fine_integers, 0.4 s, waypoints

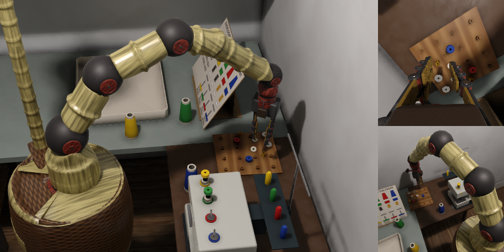R 716 -49 139, -2 0 -100, -63 77 1, 35. Base. Camera -168 -1185 1521, 33 65 -69, 89 -46 0
71575,-4867,13942,10479,-29430,-72,3516,0,0,0

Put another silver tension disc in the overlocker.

79152,-77,6459,14031,-28027,-80,3517,8,2,0
